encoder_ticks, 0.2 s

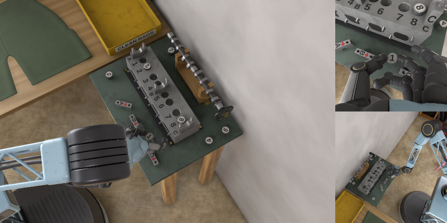R joints 33 60 18 132 -22 -42 66, 633 -38 873, 63 24 -74, 31 -95 -4, 24, tips 0 -21 176, 30 60 178, 0 26 180, -30 -25 119. Torso joints 671. Base. Camera 457 -496 2252, 20 34 -92, 85 -53 -1
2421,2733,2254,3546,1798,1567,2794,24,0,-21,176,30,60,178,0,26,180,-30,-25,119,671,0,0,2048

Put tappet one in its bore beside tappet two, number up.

2442,2676,2278,3574,1761,1587,2819,9,0,-10,172,30,61,178,0,9,174,-30,-25,119,671,0,0,2048
